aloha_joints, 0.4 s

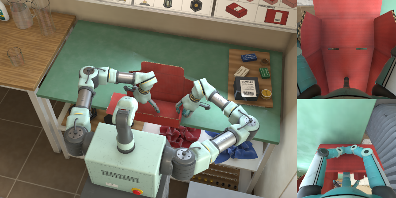R joints 75 44 -78 105 -118 93 59, 483 -151 32, -1 33 -95, -88 45 16, 4, tips 0 -8 142, 5 0 140, -14 8 146. L joints 86 18 -95 98 -139 122 68, 476 89 23, -1 24 -97, 86 49 11, 142, tips 0 109 127, 95 -54 129, -95 -55 129. Torso joints 265. Base. Camera -618 -270 1553, 59 16 -79, 25 -97 -1
[1.501, 0.316, -1.650, 1.702, -2.420, 2.123, 1.192, 1.00, 0.000, 0.109, 0.127, 0.095, -0.054, 0.129, -0.095, -0.055, 0.129, 1.309, 0.772, -1.359, 1.834, -2.058, 1.628, 1.028, 0.03, 0.000, -0.008, 0.142, 0.005, 0.000, 0.140, -0.014, 0.008, 0.146, 0.265, 0.000, 0.000, 0.000]

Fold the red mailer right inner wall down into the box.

[1.499, 0.297, -1.676, 1.677, -2.419, 2.130, 1.174, 1.00, 0.000, 0.107, 0.128, 0.096, -0.056, 0.128, -0.092, -0.055, 0.130, 1.434, 0.625, -1.549, 1.815, -2.240, 1.812, 1.112, 0.16, 0.000, 0.013, 0.127, -0.020, -0.012, 0.117, 0.020, -0.012, 0.113, 0.264, 0.000, 0.000, 0.000]
